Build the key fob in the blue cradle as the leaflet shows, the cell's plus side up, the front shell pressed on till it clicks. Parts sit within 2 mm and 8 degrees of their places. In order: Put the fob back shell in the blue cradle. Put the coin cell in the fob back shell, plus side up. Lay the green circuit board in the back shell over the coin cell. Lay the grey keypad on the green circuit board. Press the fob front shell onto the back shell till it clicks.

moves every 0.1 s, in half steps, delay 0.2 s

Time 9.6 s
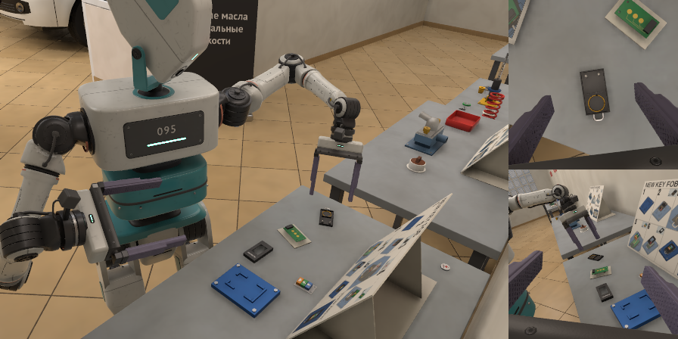C531 R469629420579517559547543423128e378672415 L571681508494595470402500519084e539606594

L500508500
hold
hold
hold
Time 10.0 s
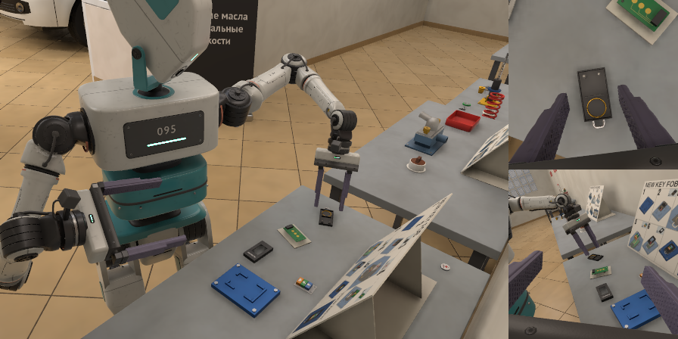C531 R469629420579517559547543423128e378672415 L570686508494595470402500519064e540606594

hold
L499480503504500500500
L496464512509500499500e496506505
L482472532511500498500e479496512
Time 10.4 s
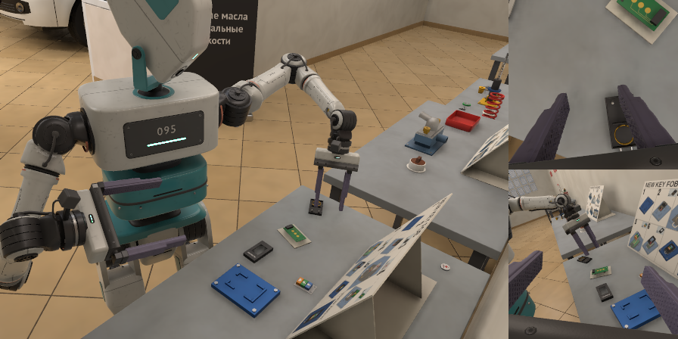C531 R469629420579517559547543423128e378672415 L570685508494595470402500519064e540606593

L473492551512500497500e465484519
L471516553513500499500e468484517
L475532541512502500500
L487536522507502500500
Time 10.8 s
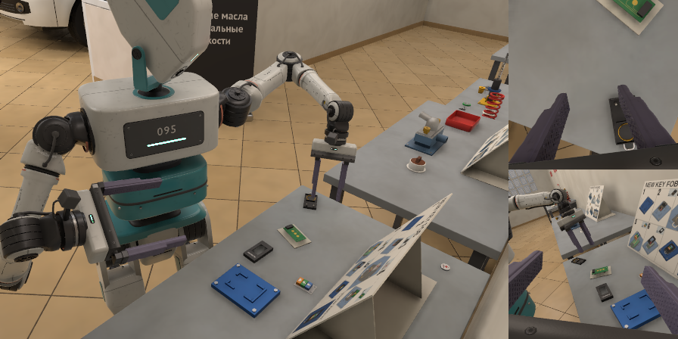C531 R469629420579517559547543423128e378672415 L566681516496598478402501519064e534604597

L495532508504500500500
L498520501
hold
L501500497
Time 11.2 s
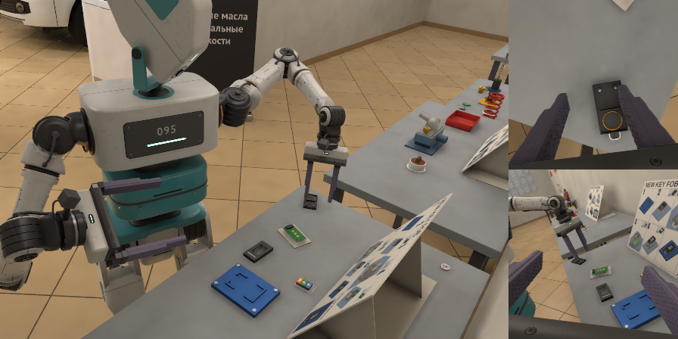C531 R469629420579517559547543423128e378673415 L564688521496599483402500520064e533603597

hold
L500496500
L499478505506500499500
L496462512514498496500
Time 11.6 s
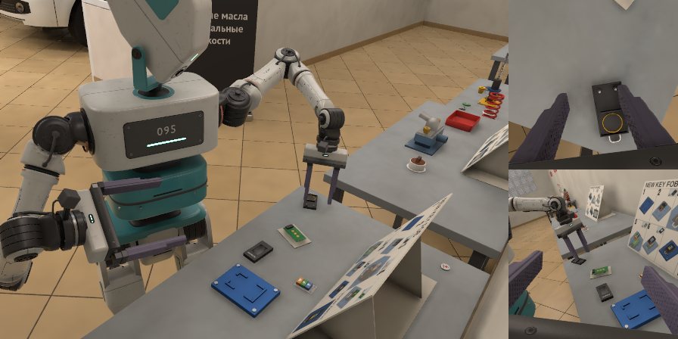C531 R469629420579517559547543423128e378673415 L564689520496599483402500520064e534603597

L483478526520498498500
L476506538521498497500
L483526529515498498500e503498498
L494534513509498499500
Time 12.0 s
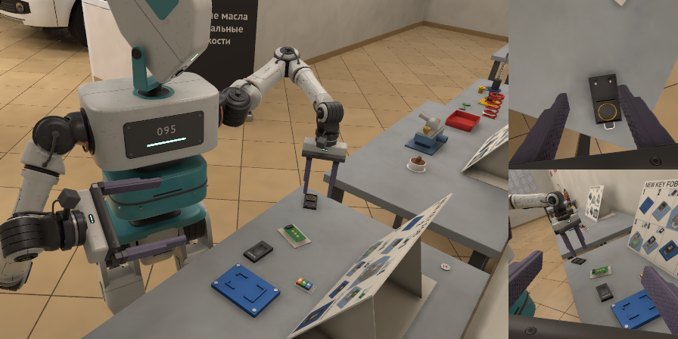C531 R469629420579517559547543423128e378673415 L562684523499600492402500519064e534601596

L499522503
L500508500
hold
hold
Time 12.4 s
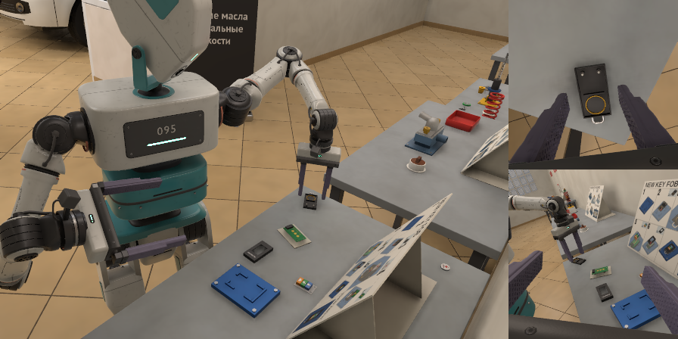C531 R469629420579517558547543423128e378672415 L560689527500600500402500518064e536601595

L500510500500500500495
L498522501
L498524501
L500522500
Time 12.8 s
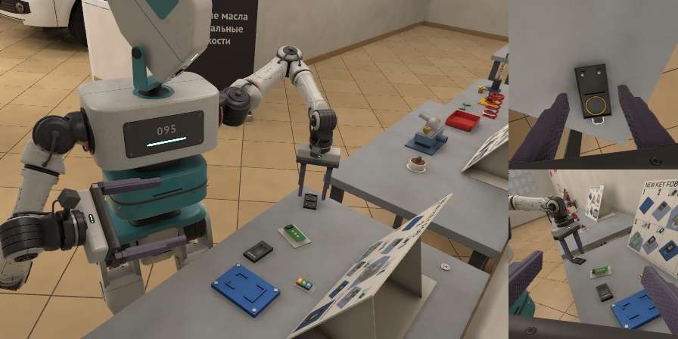C531 R469629420579517559547543423128e378672415 L560691527500600500402500518064e536601595

L502518499
L500514500500500500495
hold
L500502500
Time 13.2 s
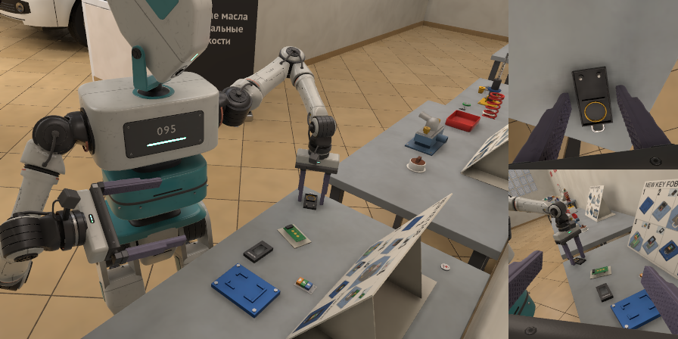C531 R469629420579517559547543423128e378672415 L560695527500600500402500518054e538601594

hold
L500502500500500500495
hold
L500502500500500500495
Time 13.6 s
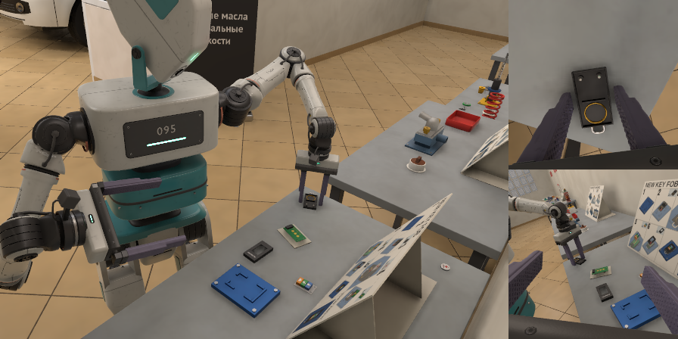C531 R469629420579517559547543423128e378672415 L560696528500600500402500517049e538601594

hold
L500502500500500500495
hold
L500502500500500500495
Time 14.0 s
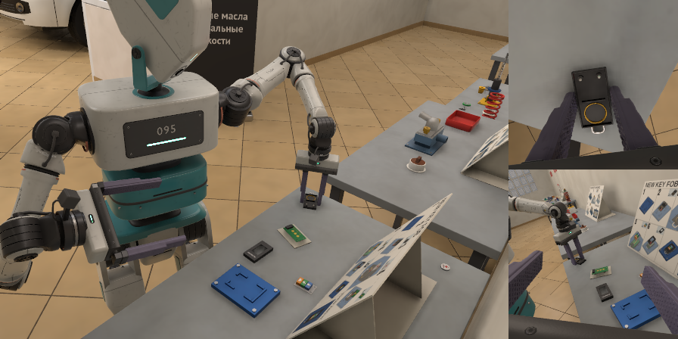C531 R469629420579517559547543423128e378672415 L560696527500600500402500517041e537601594

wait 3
L500494500
L499484498
L496468489500498500500
L487456475500492500500
L474462448498486501500
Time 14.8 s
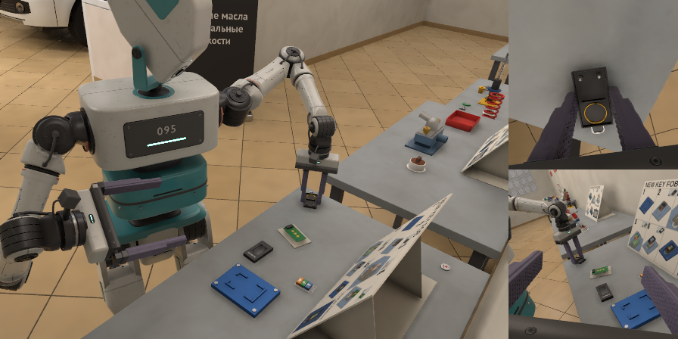C531 R469629420579517559547543423128e378672415 L560694527500600500402500517041e537601594

L464474424498480501500
L458484411498476501500
L454490408497474502500
L453492407497470502500
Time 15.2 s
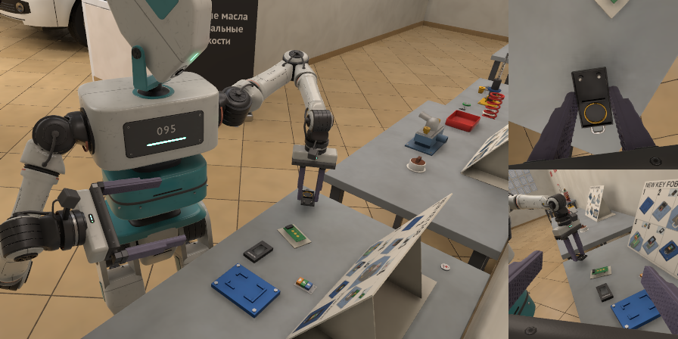C531 R469629420579517558547543423128e378672415 L553686514500600499400500505041e548606586

L453494407497468502500
L455496406497468502500
L454496404497466502500
L452496405497466502500e544552380
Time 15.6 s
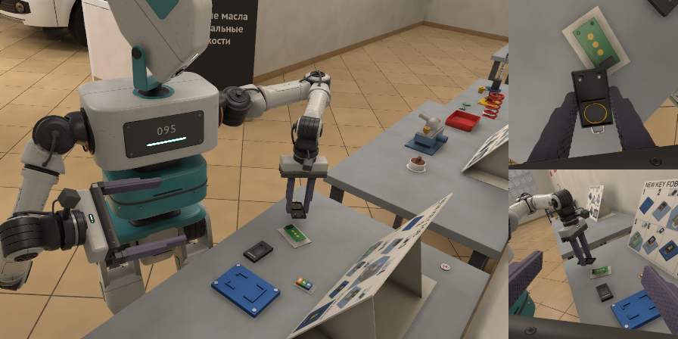C531 R469629420579517558547543423128e378672415 L544684497500600498401499486041e561616572

L452496405495466503500e529536378
L455496406495466503500e516534379
L453498407497466502500e506532378
L453500407497468502500
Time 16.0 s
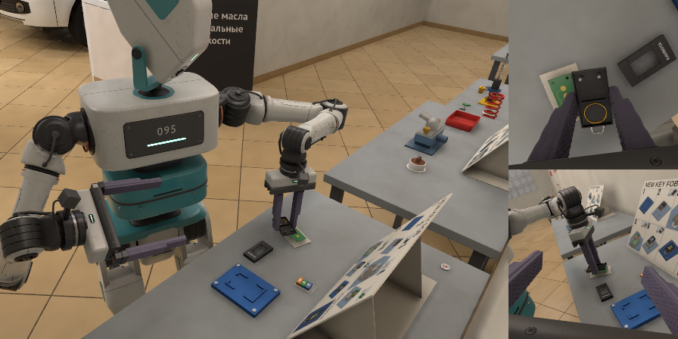C531 R469629420579517558547543423128e378673415 L532683473499600495409497458041e571629538

L452500405495470503500
L452500405495470503500
L455500406497472502500
L456502412497476502500
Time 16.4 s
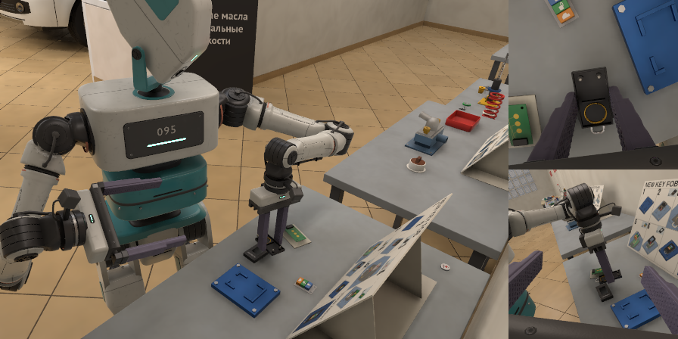C531 R469629420579517558547543423128e378673415 L523683455498600493420494440041e569633518

L460506422497480502500
L469512437497484502500
L479518454497488502500
L489522478
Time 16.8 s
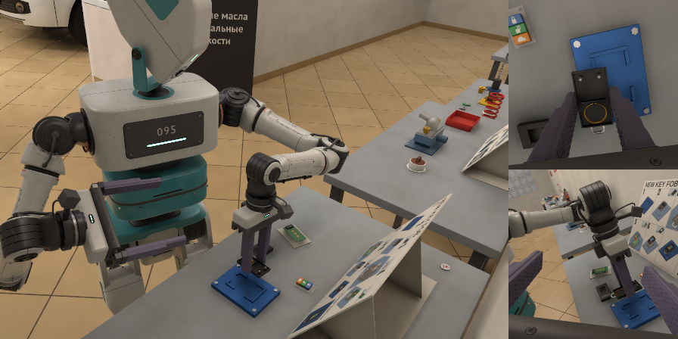C531 R469629420579517558547543423128e378673415 L512684434498600491434492425041e560636494

L497520495
L500512500
hold
hold
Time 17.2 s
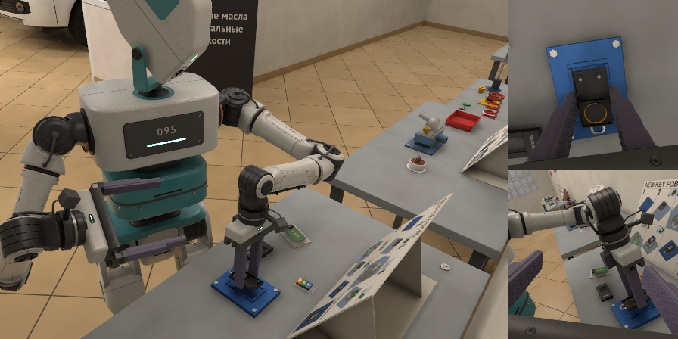C531 R469629420579517559547543423128e378673415 L510688430498599490437491423041e558638493

hold
L502506499499500498500
L502510496
L501512497
L500510500
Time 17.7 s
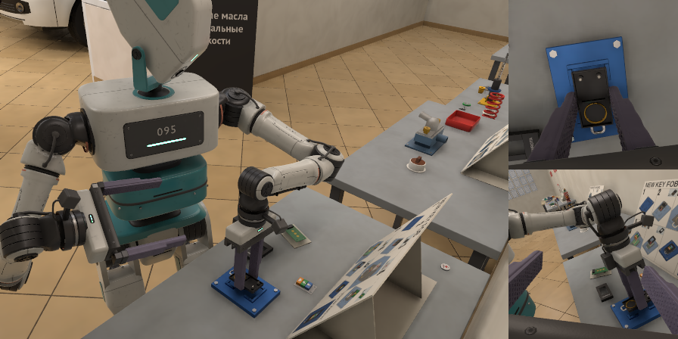C531 R469629420579517559547543423128e378673415 L510689430499599489437491423041e558638493

L498506501
L497504502501500502500
L499504503503500505500
L501504502504500507500
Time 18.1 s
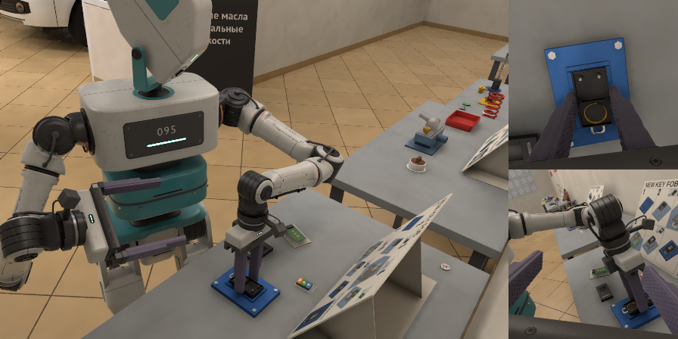C531 R469629420579517559547543423128e378673415 L510691430499599489437491423041e558639493

L501504502505500504500
L501502502506500499500
L502504499510500494500
L502506499513500490500
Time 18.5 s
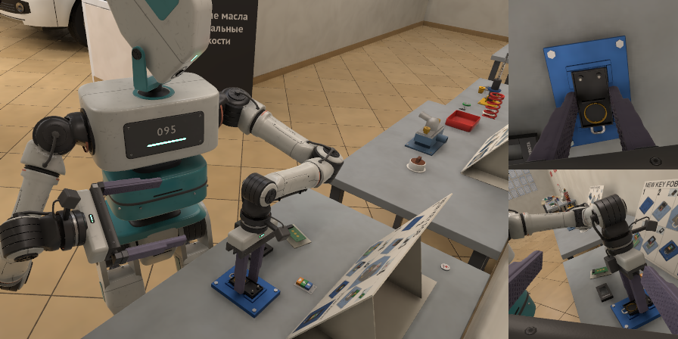C531 R469629420579517559547543423128e378673415 L510692430495600493437491423041e558639493

L500504500509500492500
hold
hold
L500500500500500500511
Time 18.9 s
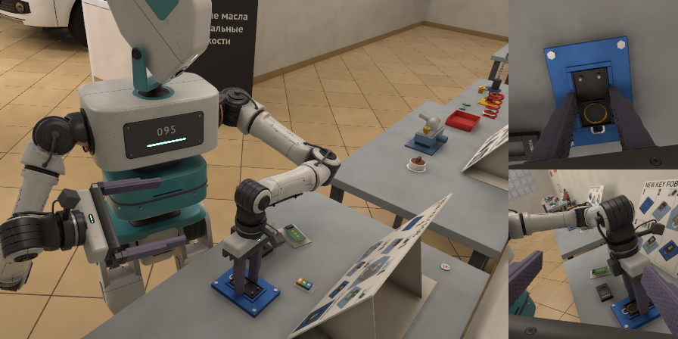C531 R469629420579517559547543423128e378673415 L510692430501600500437501422041e555638488

L500500500500500500500
hold
hold
hold
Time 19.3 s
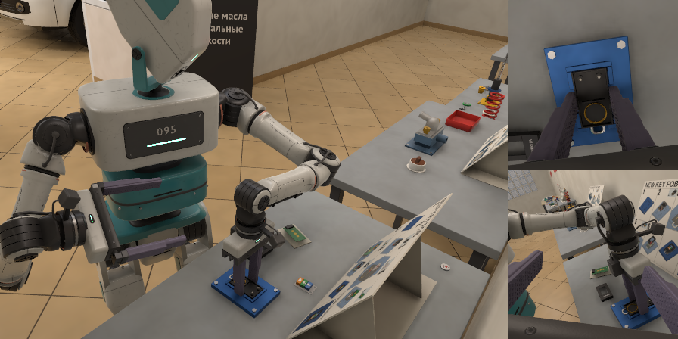C531 R469629420579517559547543423128e378673415 L510692430501600500437500422043e555638488

hold
L500498500
L500490500e504484500
L503480501500500500495e507476500
L516470511497502499500e518468515
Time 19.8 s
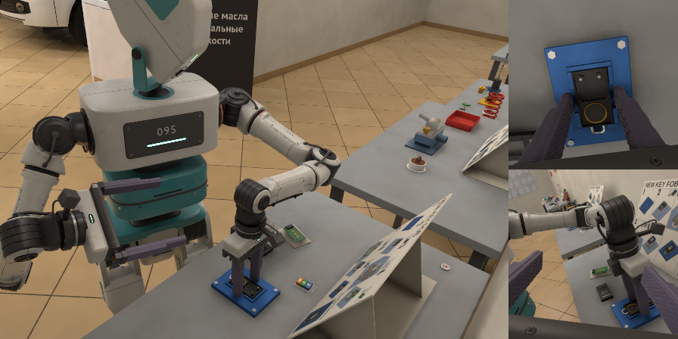C531 R469629420579517559547543423128e378673415 L510692430501600500437500422052e555638488

L532464525e529462532
L554470542497504499500e540466558
L572480554495506499500
L582488563493508497500
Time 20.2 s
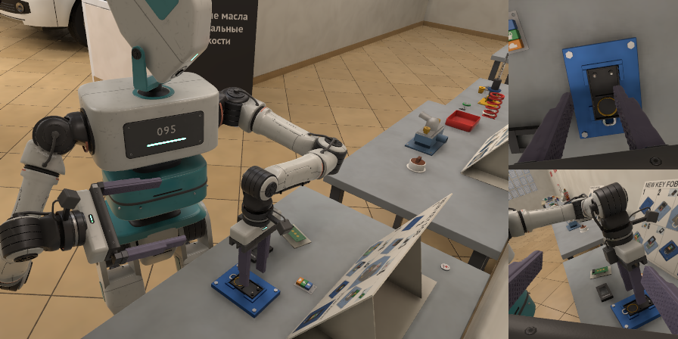C531 R469629420579517559547543423128e378672415 L517685435501600498436499424047e561630496

L586492565492510495500
L586496565492510495500
L586496565492510495500
L587496562492510495500
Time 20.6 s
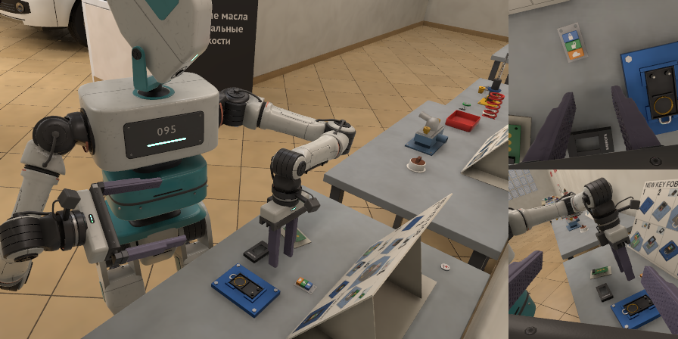C531 R469629420579517559547543423128e378673415 L536683449504600491430496428047e570628520

L588496561491510493500
L588498561491510493500
L590498560491510493500
L590498560491512493500
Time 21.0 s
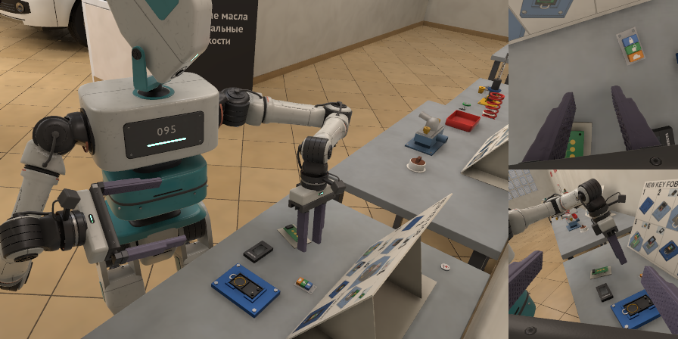C531 R469629420579517559547543423128e378673415 L555682462507598483425494434047e570624546

L591498558490512492500
L591498555490512492500
L593498554490512492500
L595500550490510492500
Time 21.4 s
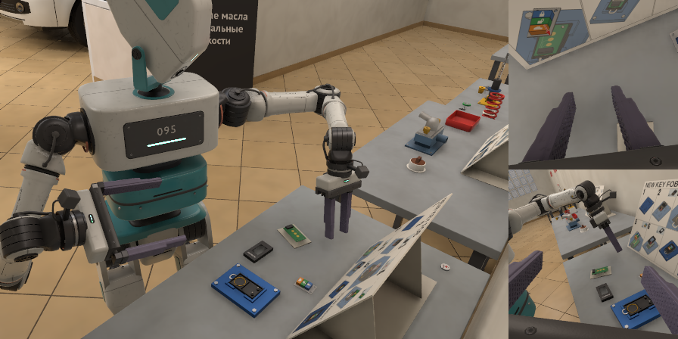C531 R469629420579517559547543423128e378673415 L576682475510596475419493442047e563619566

L598502546490510492500
L601502540490512492500
L604502533490512492500
L606504520492510491500
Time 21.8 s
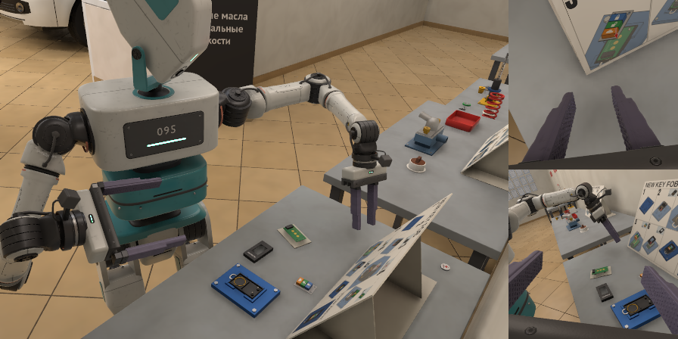C531 R469629420579517559547543423128e378673415 L597682484512594467414493450047e558615575

L606504502491510489500
L603506478491510489500
L597510456492508491500
L589512435493508492500
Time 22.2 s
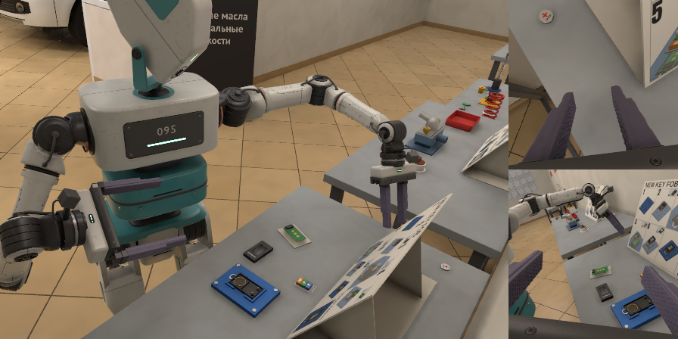C531 R469629420579517558547543423128e378673415 L621683485515590459410496457047e562618569

L580512424495508491500e537528406
L566510420495506491500
L557506424495504491500
L543508436496504493500
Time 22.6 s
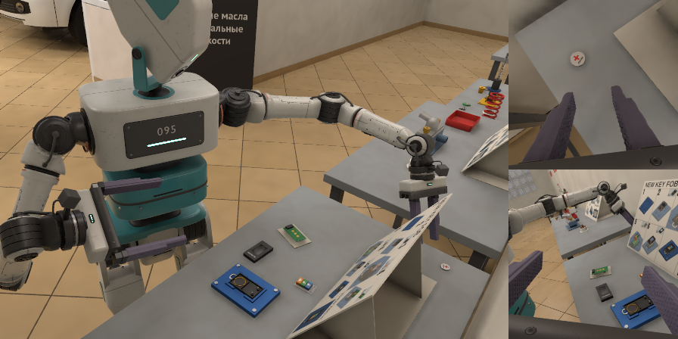C531 R469629420579517558547543423128e378672415 L638685470517587454407498462047e569624549

L531506451
L516502472
hold
hold
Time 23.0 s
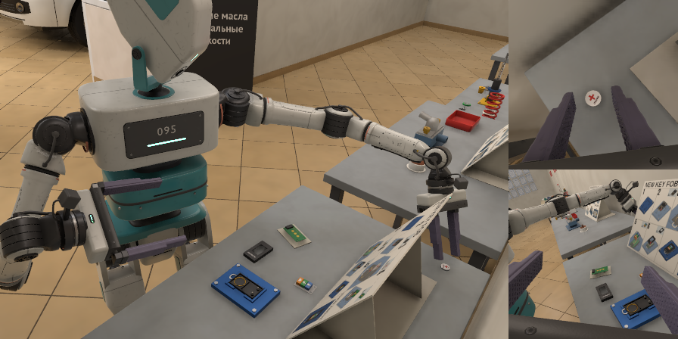C531 R469629419579517558547543423128e378673415 L645687460518586452407499464047e571627534

hold
L504512495500500500497
L507524491
L503528489
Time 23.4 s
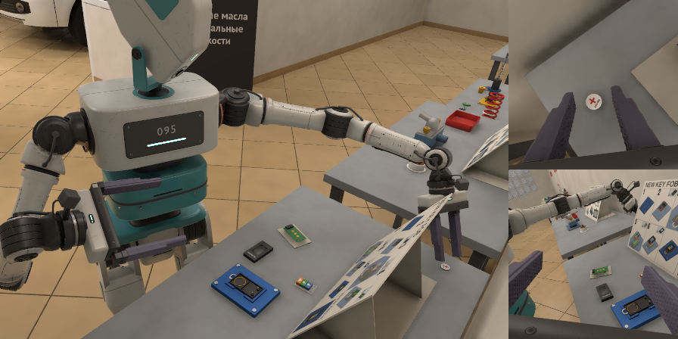C531 R469629420579517559547543423128e378673415 L645687460518586452407500464047e571627535

L503524493
L504518495
L502514496500500500497
L499508498
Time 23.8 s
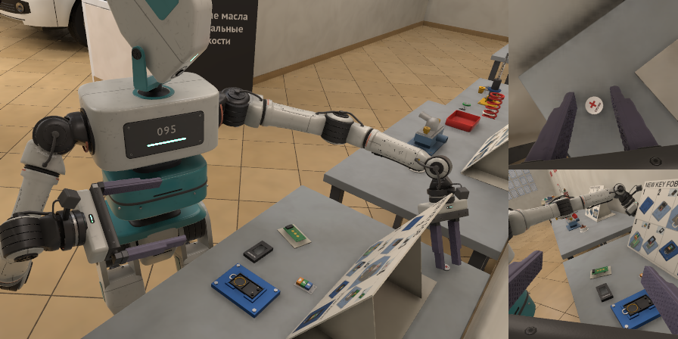C531 R469629420579517559547543423128e378673415 L647693458518586452407500464044e571629530

L500502500500500500497
L501500502
L500500500500500500497
hold
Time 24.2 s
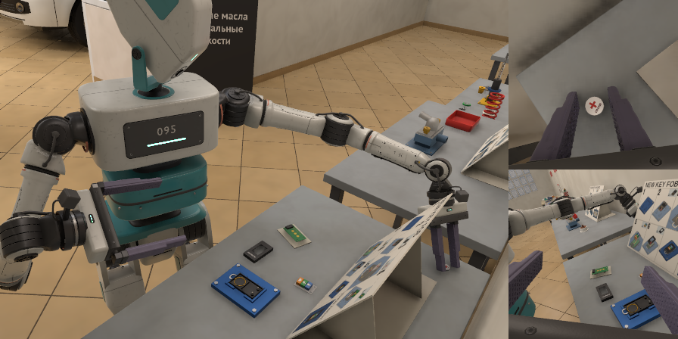C531 R469629420579517559547543423128e378673415 L647694458518586452407499464038e571630529

L500500500502500499497
hold
L500500500500500500497
hold
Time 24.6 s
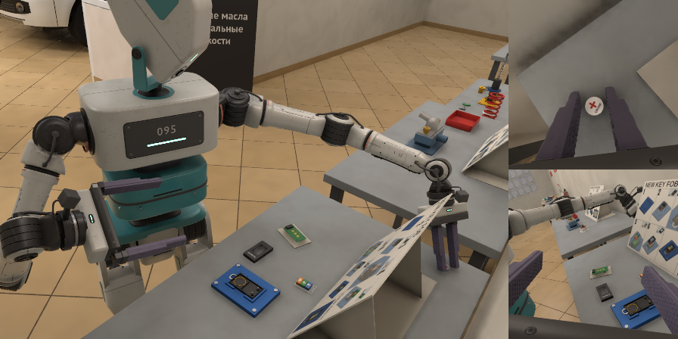C531 R469629420579517559547543423128e378673415 L646694457518586452407500464032e571630529

L500500500500500500497
hold
L500500500500500500497
hold
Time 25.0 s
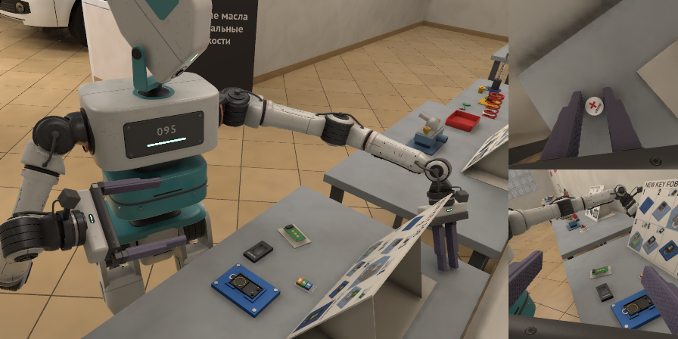C531 R469629420579517559547543423128e378673415 L646694457518586452407500464026e571630529

L500500500500500500497
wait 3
L500492500
L498484504
L484484524
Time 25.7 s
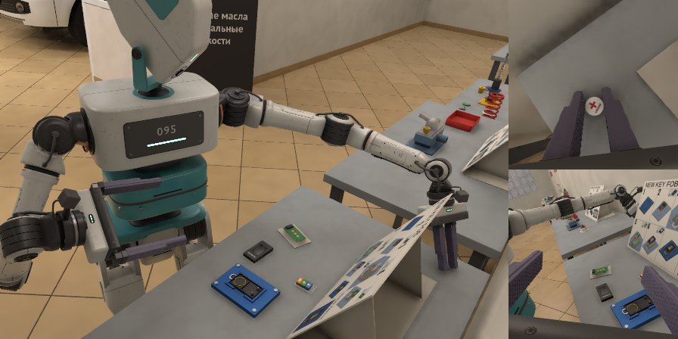C531 R469629420579517559547543423128e378673415 L647693457518586452407500464023e571629530

L467486546
L450486565501500502500
L436482571503502501500
L425482573504502502500
